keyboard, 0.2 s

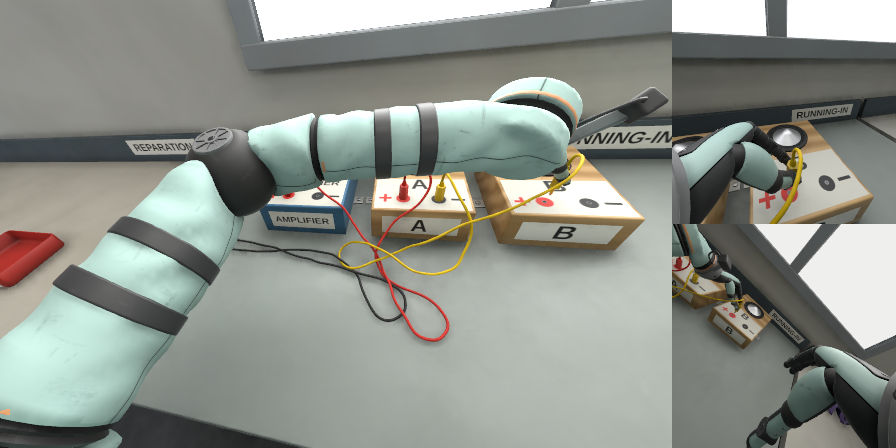R 425 100 38, 0 100 0, 32 0 95, 81, tips 13 -10 103, 18 89 104, 3 90 105. L 302 237 319, 70 71 -6, -8 0 -100, 3, tips 12 -27 105, 13 -49 106, 5 -38 53. Base. Head 20 25. Camera 360, -8 68 72, 99 12 0

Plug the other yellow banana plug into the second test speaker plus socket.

L> a1 f1 x3
